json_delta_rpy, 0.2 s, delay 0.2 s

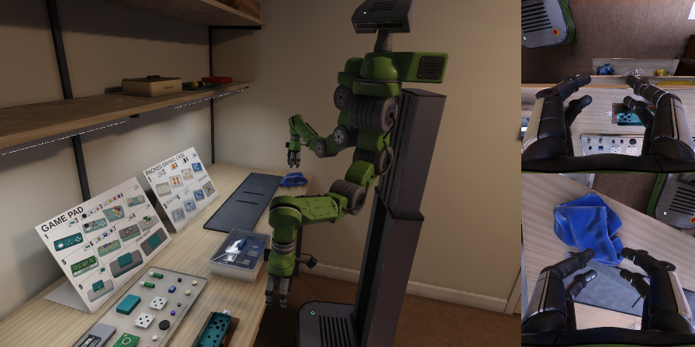R 301 -569 137, 0 1 -100, -22 98 1, 37, tips 19 -26 147, 18 26 147, -18 26 146, -18 -26 146. L 328 497 115, 0 0 -100, 18 98 0, 50, tips 18 33 147, 18 -33 147, -18 -34 147, -18 33 147. Base. Camera 328 1186 730, 9 -93 -35, -99 -11 3

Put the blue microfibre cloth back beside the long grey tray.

{"right": {"position": {"x": -0.5, "y": -1.0, "z": -4.9}}, "left": {"grip": 0.40}}
